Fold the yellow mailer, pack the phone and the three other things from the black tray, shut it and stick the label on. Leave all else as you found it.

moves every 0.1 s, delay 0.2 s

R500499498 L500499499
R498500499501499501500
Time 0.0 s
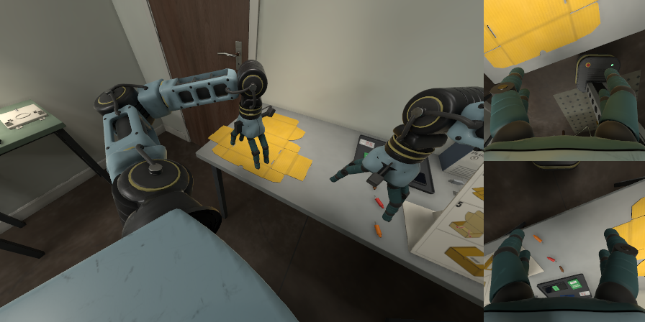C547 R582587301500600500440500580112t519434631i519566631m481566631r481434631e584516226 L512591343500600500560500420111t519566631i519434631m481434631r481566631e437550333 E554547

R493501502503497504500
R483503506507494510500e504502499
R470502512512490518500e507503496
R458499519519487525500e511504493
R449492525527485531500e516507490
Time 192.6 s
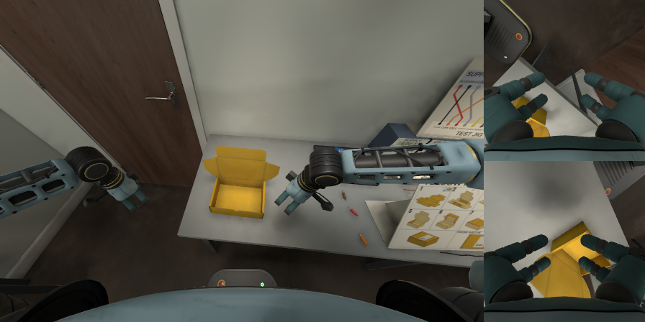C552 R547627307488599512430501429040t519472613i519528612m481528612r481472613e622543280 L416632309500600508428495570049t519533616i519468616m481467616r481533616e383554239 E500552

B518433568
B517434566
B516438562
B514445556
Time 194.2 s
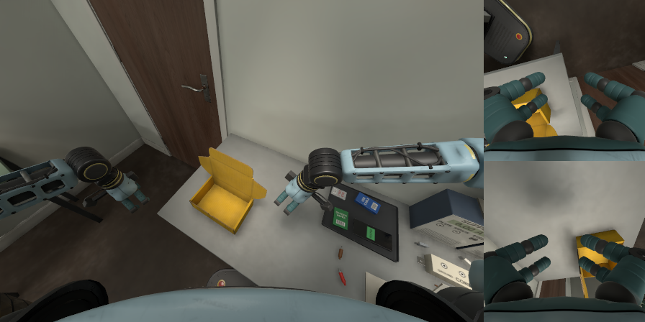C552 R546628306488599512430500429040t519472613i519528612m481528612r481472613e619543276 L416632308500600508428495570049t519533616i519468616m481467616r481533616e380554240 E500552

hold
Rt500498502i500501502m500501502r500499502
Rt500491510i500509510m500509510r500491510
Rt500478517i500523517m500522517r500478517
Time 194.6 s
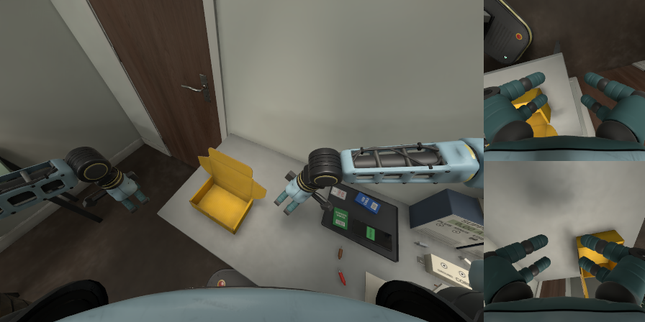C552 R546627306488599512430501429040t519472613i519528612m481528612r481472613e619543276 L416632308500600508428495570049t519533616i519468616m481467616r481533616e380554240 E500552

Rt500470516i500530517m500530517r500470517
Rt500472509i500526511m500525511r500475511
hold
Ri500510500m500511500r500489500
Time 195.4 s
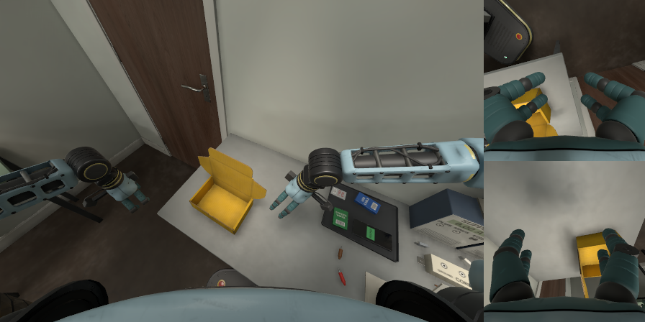C552 R546627306488599512430500429112t518434631i519565631m481566631r481434631e619543276 L416632308500600508428495570049t519533616i519468616m481467616r481533616e380554240 E500552

R556514487498495498500i500488500m500489500r500511500e536526446
R570518483498494497500t500510499i500490499m500490499r500510499e536526434
R575519482498493496500t500501500i500498500m500498500r500502500e528521430
R575520482497493496500t500510501i500485501m500485501r500515501
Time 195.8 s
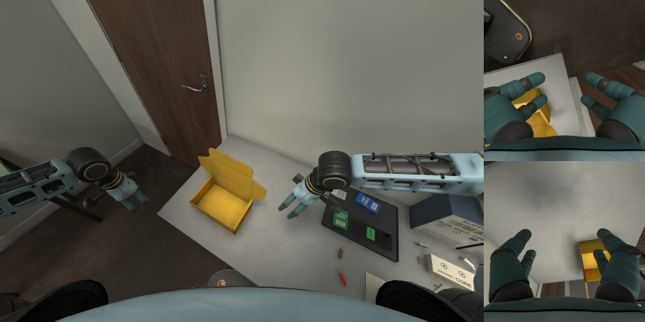C552 R561631303489599510433500425088t518447631i519552631m481553631r481447632e629550261 L416632308501600508428495570049t519533616i519468616m481467616r481533616e380554240 E500552

R574519483497493495500t500504500i500497500m500496500r500504500
R573519483497493495500t500510500i500486500m500486500r500513500
R574519483497493495500t500500499i500503499m500502499r500498499
R574520483497494496500
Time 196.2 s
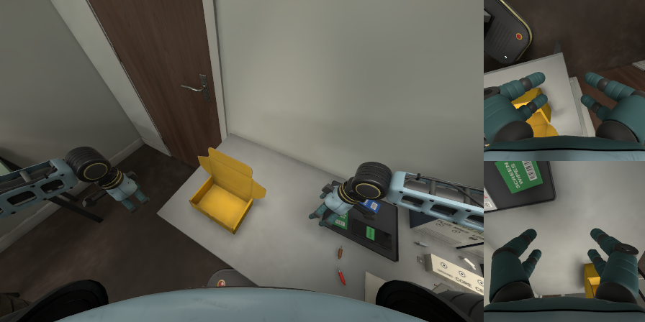C552 R586638298492599507440501420072t518455632i519543632m481544632r481456632e634555239 L416632308500600508428495570049t519533616i519468616m481467616r481533616e380554240 E500552

R574520483497494496500
R574519483498493496500
R574519483498493496500
R574519483498493495500e498501487
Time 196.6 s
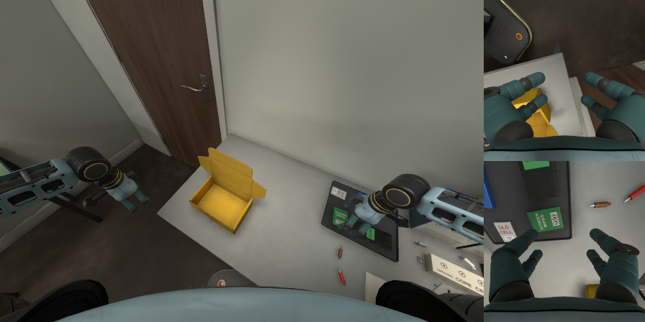C552 R607644294495600503445500416076t518454631i519546631m481546631r481454631e634555226 L416632309500600508428495570049t519533616i519468616m481467616r481533616e380554241 E500552

R563516486498494496500e499502493
R540509491e499503496
R519504496
R505500499
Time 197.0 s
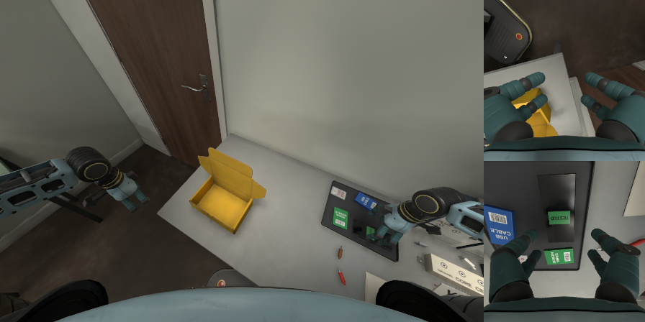C552 R631650288499600500452500412076t518454631i519547631m481547631r481454631e634556223 L416632309500600508428495570049t519533616i519468616m481467616r481533616e380554240 E500552

hold
hold
hold
hold
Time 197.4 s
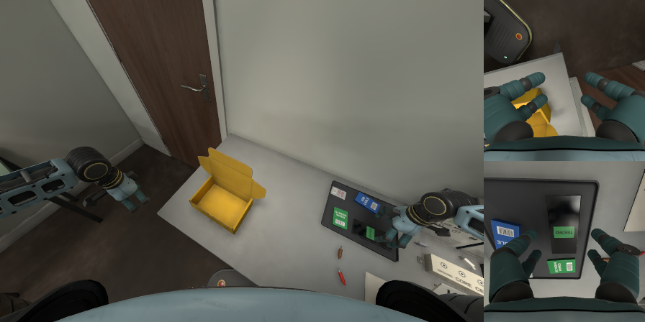C552 R634651288499600500453500412076t518454631i519547631m481547631r481454631e634556222 L416632309500600508428495570049t519533616i519468616m481467616r481533616e380554241 E500552

R500511500
R500522500
R500530500e504496526
R500530499
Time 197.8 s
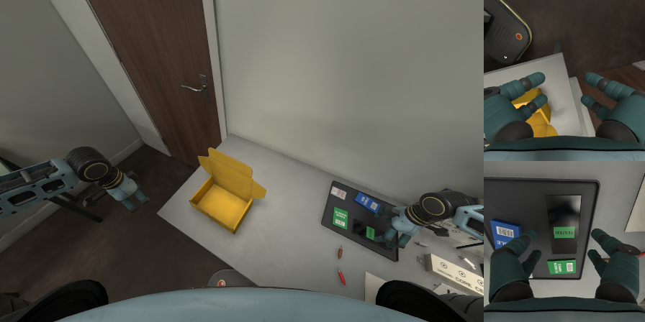C552 R633654288500600500453500412077t518454631i519547631m481547631r481454631e634556225 L416632309500600508428495570049t519533616i519468616m481467616r481533616e380554241 E500552

R500527499
R499522499
R499517499
R499512499
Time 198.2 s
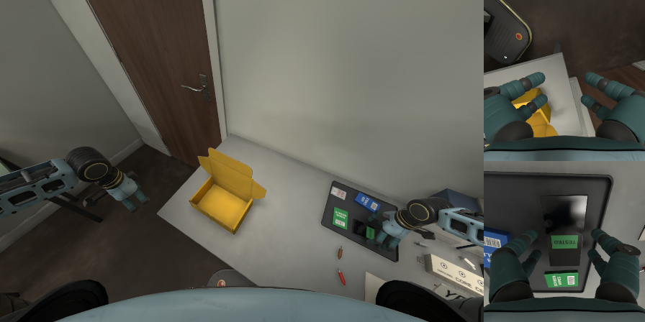C552 R633664288499600500453500412077t518454631i519547631m481547631r481454631e634556233 L416632308500600508428495570049t519533616i519468616m481467616r481533616e380554240 E500552

R500507500
hold
hold
Rt500499500
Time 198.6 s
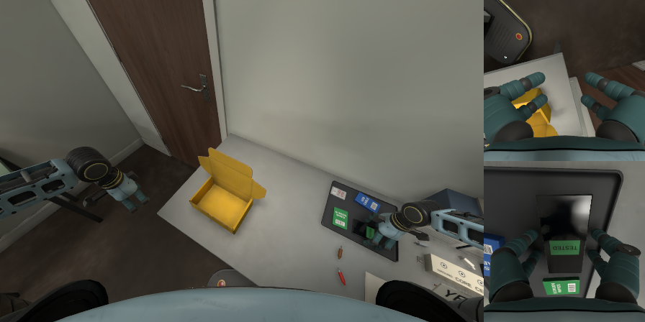C552 R634666289500600500453500412077t518454631i519547631m481547631r481454631e635556236 L416632309500600508428495570049t519533616i519468616m481467616r481533616e380554241 E500552

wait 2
Rt500511500i500488500m500488500r500511500
R500503499t500504500i500495500m500495500r500505500
Rt500507500i500489500m500489500r500511500
Rt500510499i500484499m500484499r500516499
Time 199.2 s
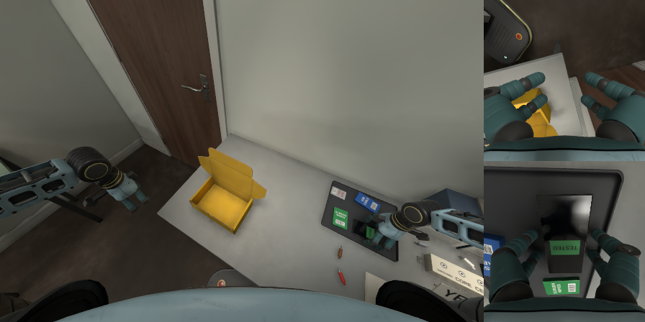C552 R634666289500600500453500412067t518459631i519542631m481542631r481458631e635556236 L416632309500600508428495570049t519533616i519468616m481467616r481533616e380554241 E500552

hold
Rt500510499i500484498m500485498r500515498
hold
Ri500485499
hold
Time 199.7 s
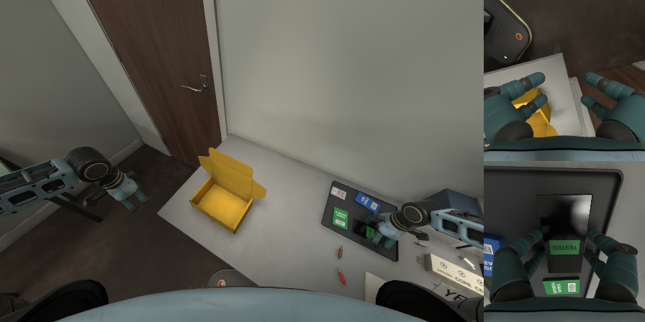C552 R634666289500600500453500412061t518462631i519539631m481539631r481462631e635556236 L416632309500600508428495570049t519533616i519468616m481467616r481533616e380554241 E500552

hold
R500499498
R500495498
R500491499
R500485499
R500470499
R496455498
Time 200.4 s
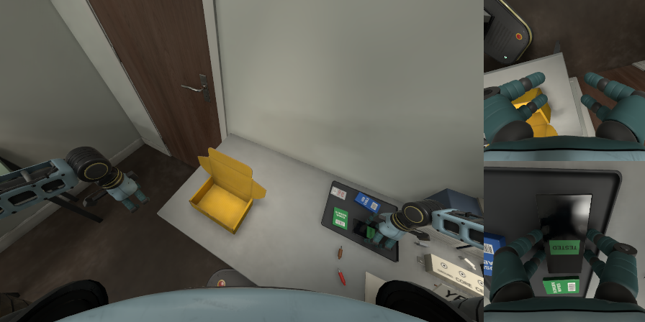C552 R633665288500600500453500412061t518462631i519539631m481539631r481462631e634556233 L415632308500600508428495570049t519533616i519468616m481467616r481533616e379554240 E500552

R486448495
R471452491
R453467486
R439482482
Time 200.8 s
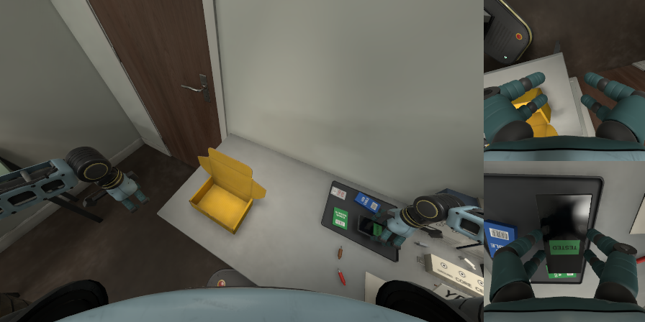C552 R631651287500600501453500412061t518462631i519539631m481539631r481462631e634553222 L416632308500600508428495570049t519533616i519468616m481467616r481533616e380554240 E500552

R430493479499501500500
R427498479
R430505485
R434513493
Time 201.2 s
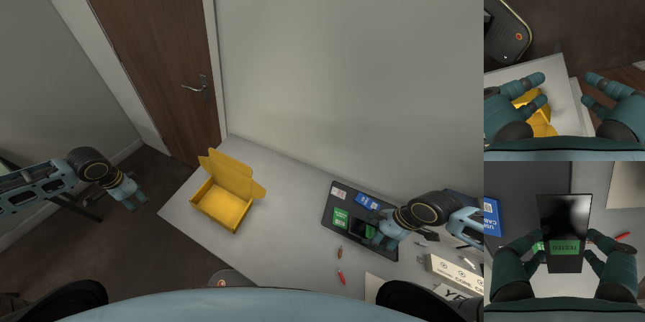C552 R611645282501600500452501412061t518462631i519539631m481539631r481462631e633552219 L416632309500600508428495570049t519533616i519468616m481467616r481533616e380554241 E500552

R434520500500501501500
R431523503
R424522500
R416519495e476530588
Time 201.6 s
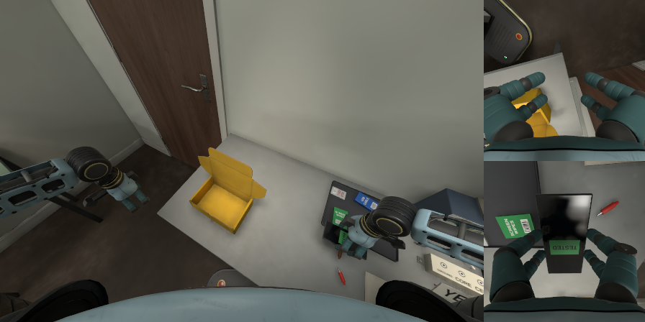C552 R589649280501600500451501413061t518462631i519539631m481539631r481462631e634556237 L416632309500600508428495570049t519533616i519468616m481467616r481533616e380554241 E500552

R409513487e463534589
R406506480500501501500e449538585
R406497471e438541574
R409490465e429542562
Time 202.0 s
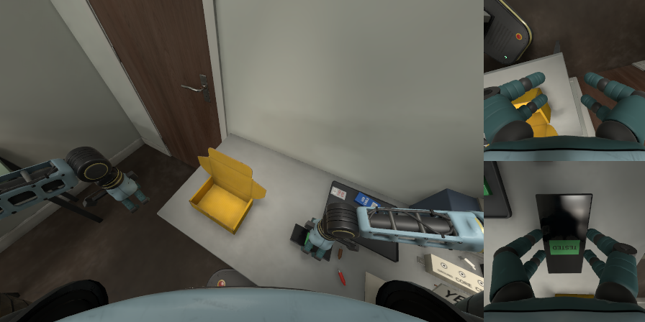C552 R560656278501600500451501413061t518462631i519539631m481539631r481462631e623567267 L416632308500600508428495570049t519533616i519468616m481467616r481533616e380554240 E500552

R417482460500501502500
R427477459
R442471469
R456469486500501501500
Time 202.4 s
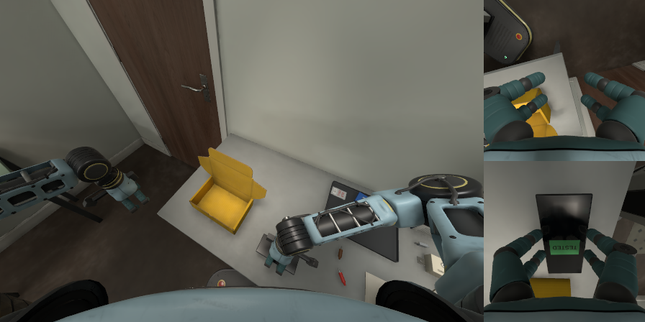C552 R528652265501600500450501414061t518462631i519539631m481539631r481462631e599581285 L416632308500600508428495570049t519533616i519468616m481467616r481533616e380554240 E500552

R464476515
R467486541
R466494558
R465497565
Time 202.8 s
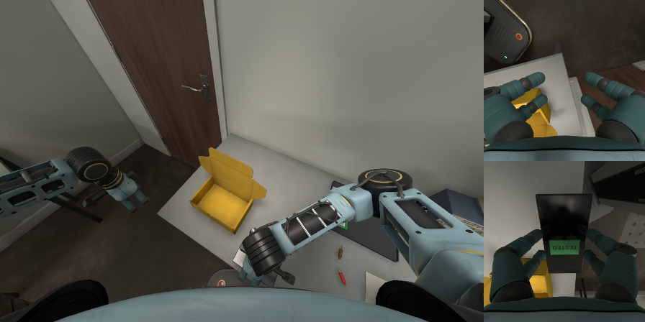C552 R513643266501600500449501414061t518462631i519539631m481539631r481462631e585583291 L416632308500600508428495570049t519533616i519468616m481467616r481533616e380554241 E500552

R465498566
R465498566501501501500
R466498567
R466498567
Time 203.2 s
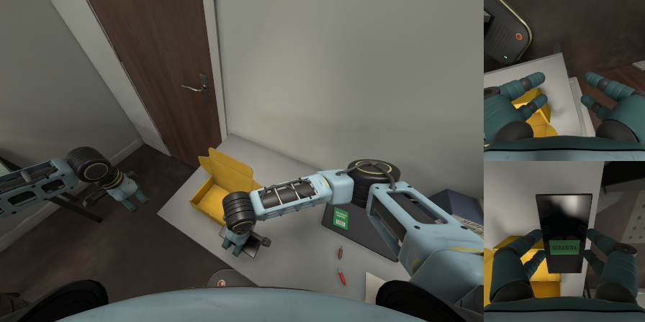C552 R503643285501600499449500414061t518462631i519539631m481539631r481462631e576580294 L416632308500600508428495570049t519533616i519468616m481467616r481533616e380554240 E500552

R466498567
R468498563
R478498545
R489498523
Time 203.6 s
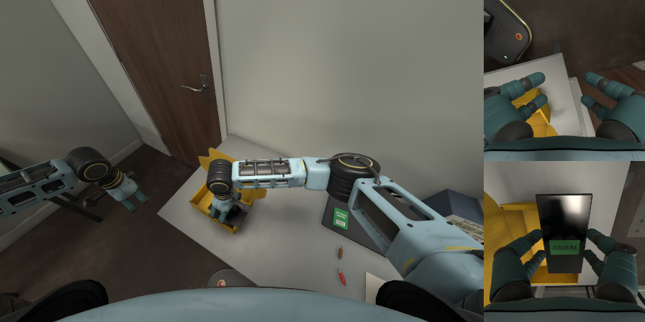C552 R490643308501600499448499414061t518462631i519539631m481539631r481462631e563577296 L416632308500600508428495570049t519533616i519468616m481467616r481533616e380554240 E500552

hold
hold
hold
hold
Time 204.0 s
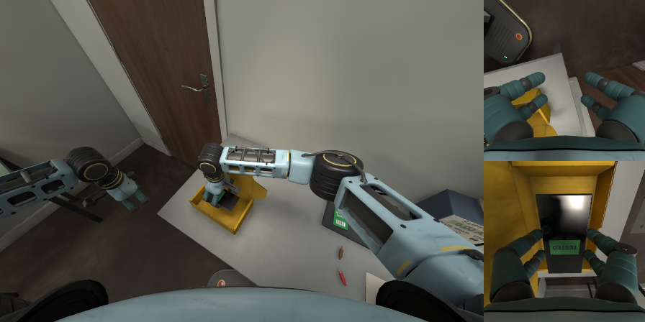C552 R486642316500600500448500414061t518462631i519539631m481539631r481462631e559576296 L416632308500600508428495570049t519533616i519468616m481467616r481533616e380554240 E500552

hold
hold
R502500500
hold
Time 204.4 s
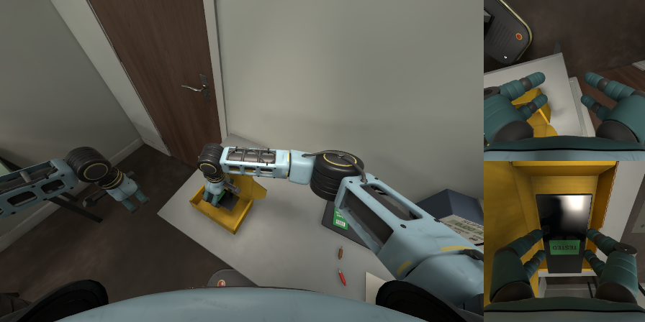C552 R486642316500600500448500414061t518462631i519539631m481539631r481462631e559576296 L416632308500600508428495570049t519533616i519468616m481467616r481533616e380554240 E500552

hold
R501499499
hold
hold
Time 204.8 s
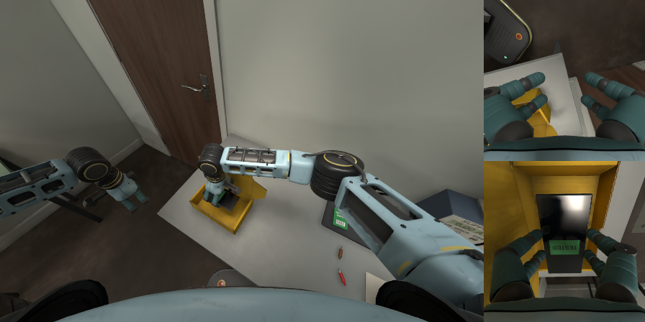C552 R486643317500600500448500414061t518462631i519539631m481539631r481462631e559576296 L416632308500600508428495570049t519533616i519468616m481467616r481533616e380554240 E500552

R501511499500501500500
R501523499
R501533499
R501535499
R501536499
R501536499
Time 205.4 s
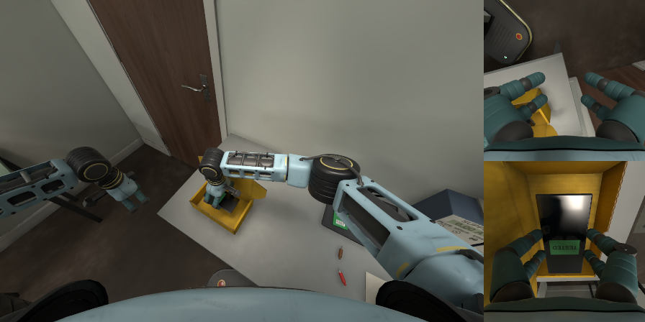C552 R486650317500600500447500415061t518462631i519539631m481539631r481462631e557580294 L416632308500600508428495570049t519533616i519468616m481467616r481533616e380554240 E500552

R501530499
R501524499
R501517499
R501512499e495502498
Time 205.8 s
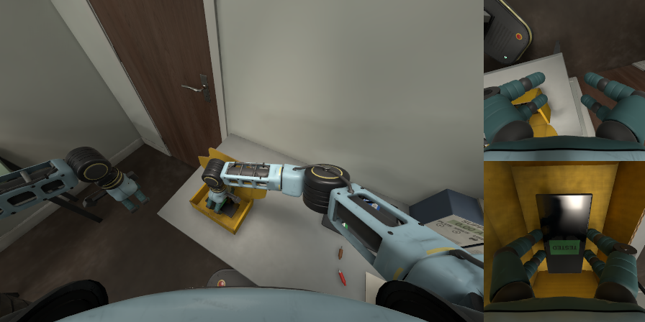C552 R486662317501600500447500415061t518462631i519539631m481539631r481462631e555585291 L416632308500600508428495570049t519533616i519468616m481467616r481533616e380554240 E500552

hold
R501502499
hold
hold
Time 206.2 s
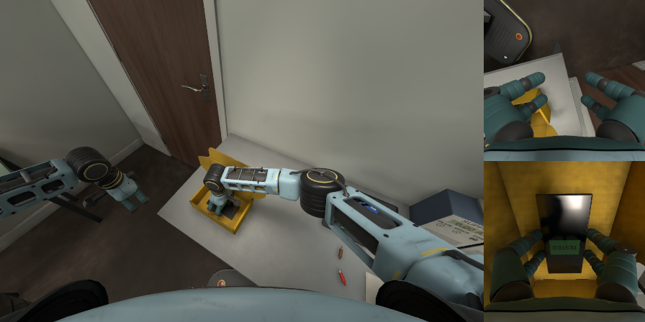C552 R486666317500600500447500415061t518462631i519539631m481539631r481462631e554585291 L416632308500600508428495570049t519533616i519468616m481467616r481533616e380554240 E500552

R501499499t500504500i500493499m500493500r500507500
R501498499t500499500i500499500m500499500r500499500
Rt500498500i500502500m500502500r500498500
R501494499t500496500i500504500m500504500r500496500
R501478499t500494500i500506500m500506500r500494500
R501460499r500495500
R502447497t500497500i500503500m500503500r500497500
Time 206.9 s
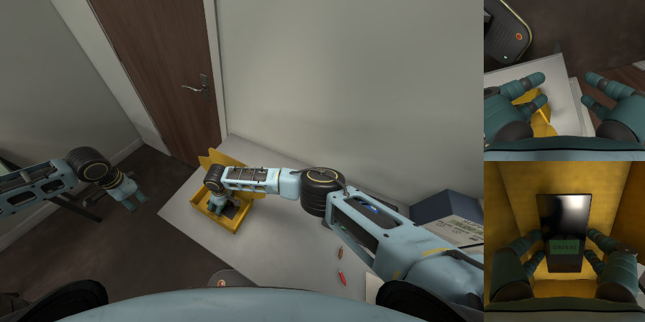C552 R486665317500600500447500415067t518458631i519542631m481542631r481459631e554585291 L416632308500600508428495570049t519533616i519468616m481467616r481533616e380554240 E500552

R504443493500501500500m500501500
R511447479499504500500
R520453463499508500500e531485508
R528462447499511499500
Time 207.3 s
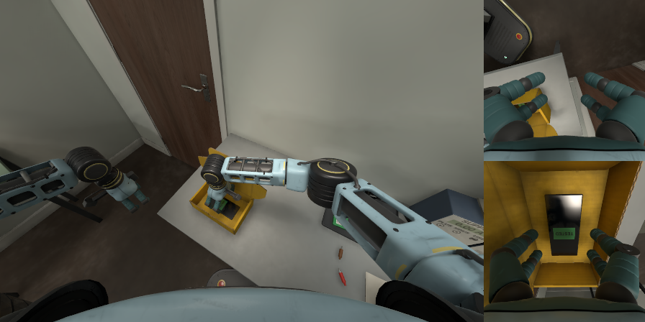C552 R487648316500600501447501415074t518454631i519545631m481545631r481455631e561578295 L416632308500600508428495570049t519533616i519468616m481467616r481533616e380554240 E500552

R533468438499513499500
R536474433499514499500
R536475432499514499500
R537476431499515499500
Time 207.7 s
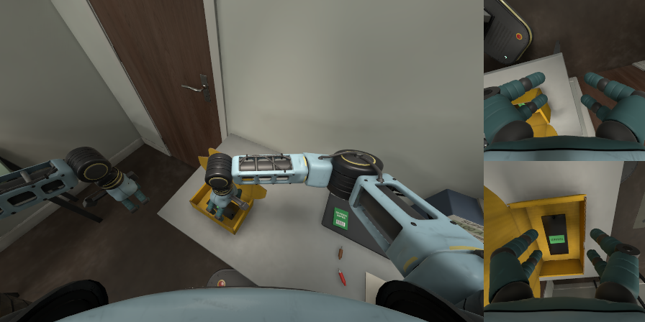C552 R495636299499600501437500423074t518454631i519545631m481545631r481455631e574576296 L416632308501600508428495570049t519533616i519468616m481467616r481533616e380554240 E500552

R534477432498515499500
R526480439498515499500
R518487451498515499500
R520502480499518499500
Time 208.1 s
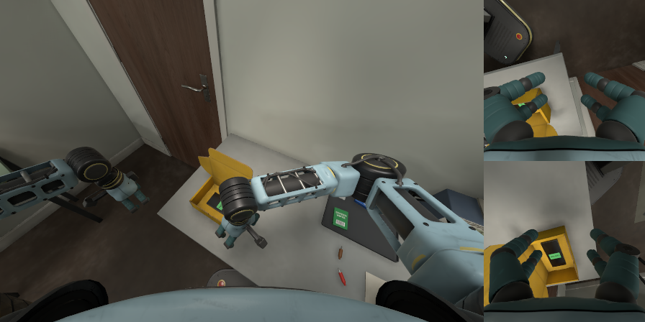C552 R508627274499600501423500436074t518454631i519545631m481545631r481455631e582578294 L416632308500600508428495570049t519533616i519468616m481467616r481533616e380554240 E500552

R531517510499521499500
R551528535499523499500
R569533546499522500500
R584531546500522500500
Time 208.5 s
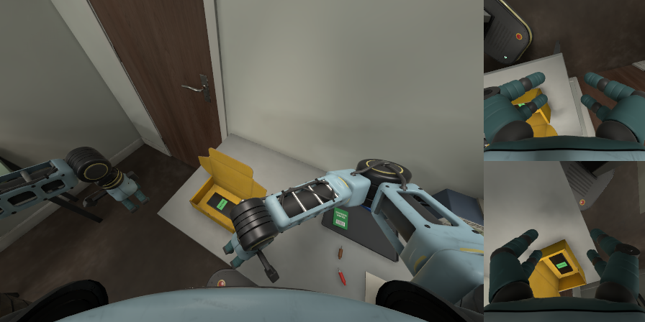C552 R515629272500600501412500452074t518454631i519545631m481545631r481455631e592580290 L416632308501600508428495570049t519533616i519468616m481467616r481533616e381554240 E500552

R591527539500521500500
R594520528501522499500
R593514519501522499500
R588507509501522499500
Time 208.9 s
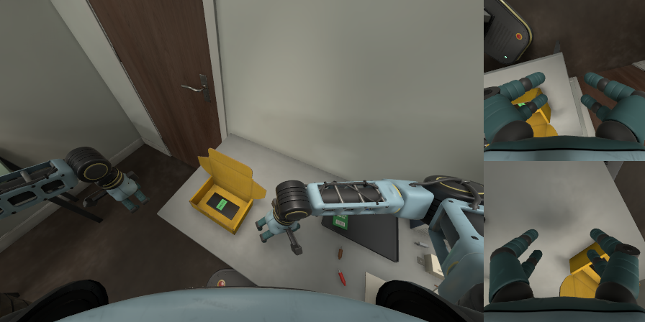C552 R542639287499600499403499476074t518454631i519545631m481545631r481455631e619572271 L416632308500600508428495570049t519533616i519468616m481467616r481533616e380554240 E500552

R582503502500522499500
R575503502500522499500
R570506506500522499500
R568512516500522499500
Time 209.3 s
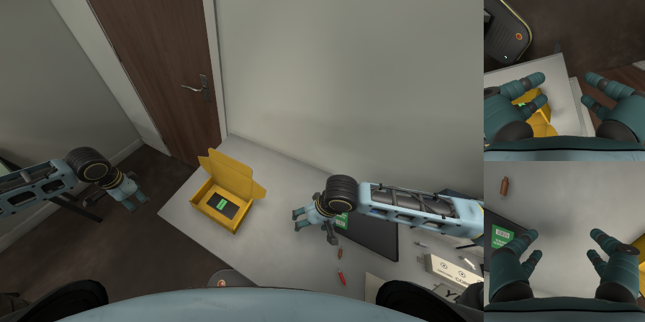C552 R571642291499600500400499502074t518454631i519545631m481545631r481455631e632561248 L416632308500600508428495570049t519533616i519468616m481467616r481533616e380554240 E500552

R568517524500522499500
R568520530500521499500
R565520530501520499500
R546514522501514499500
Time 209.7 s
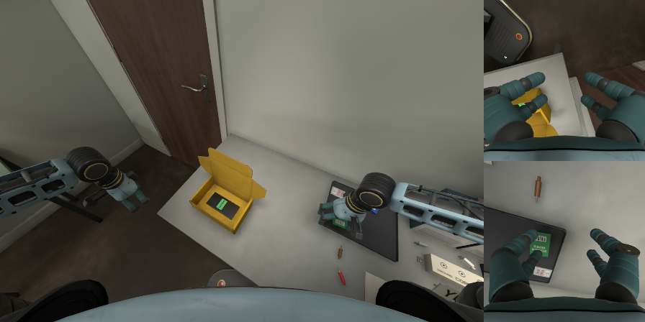C552 R594646297499600499404500528074t518454631i519545631m481545631r481455631e634556241 L416632309500600508428495570049t519533616i519468616m481467616r481533616e380554241 E500552

R524507511
hold
hold
hold
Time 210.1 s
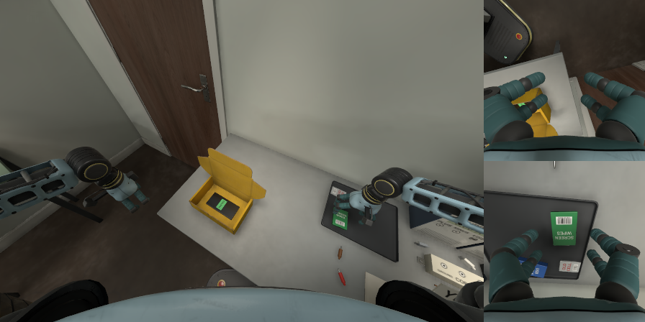C552 R609651304500600500409500542074t518454631i519545631m481545631r481455631e634557242 L416632308500600508428495570049t519533616i519468616m481467616r481533616e380554240 E500552

hold
R500500499
hold
hold
hold
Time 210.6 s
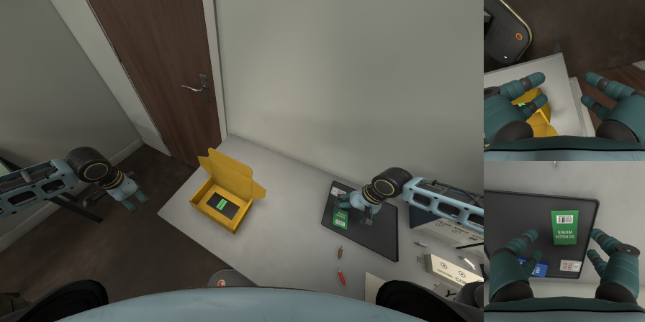C552 R609651304500600500409500542074t518454631i519545631m481545631r481455631e634557242 L416632308500600508428495570049t519533616i519468616m481467616r481533616e380554240 E500552

R499511498t500503500i500496500m500496500r500504500
R499523499t500507500i500490500m500490500r500510500
R499531499500499500500t500503500i500497500m500496500r500504500
R500530500t500499500i500501500m500501500r500498500
R499526499i500504500
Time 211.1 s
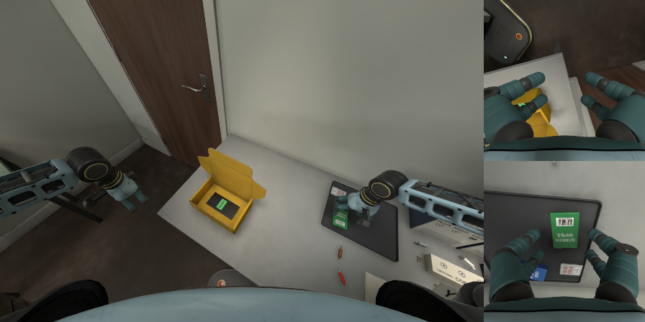C552 R609658304500600500409500542064t518459631i519540631m481539631r481461631e633560245 L416632308500600508428495570049t519533616i519468616m481467616r481533616e380554240 E500552

R500522499e497507510
R500517498m500502500e497505510
R500512499
hold
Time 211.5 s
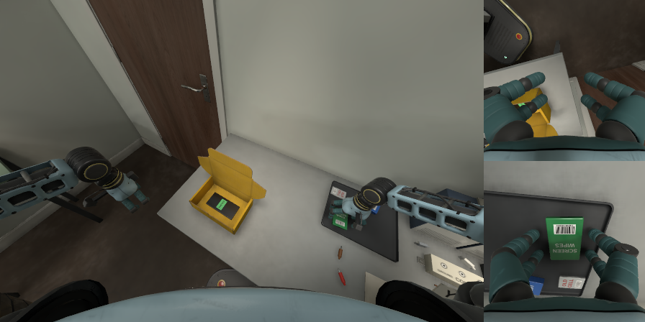C552 R609666303500600500409500541070t518456631i519543631m481543631r481457631e632563248 L416632308500600508428495570049t519533616i519468616m481467616r481533616e380554240 E500552

R500503499
R500502499i500501500
hold
Rm500501500
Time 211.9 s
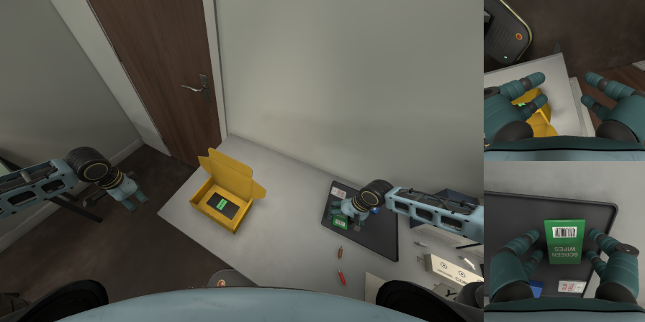C552 R609666304500600500409500541070t518456631i519543631m481543631r481456631e632563249 L416632309500600508428495570049t519533616i519468616m481467616r481533616e380554241 E500552

hold
Ri500502500
hold
Rt500513500i500488500m500488500r500512500
hold
R500503499t500512500i500488500m500488500r500512500
Rt500502500i500496500m500496500r500503500
Rt500504499i500492499m500492499r500507499
Rt500508499i500486498m500487498r500512498
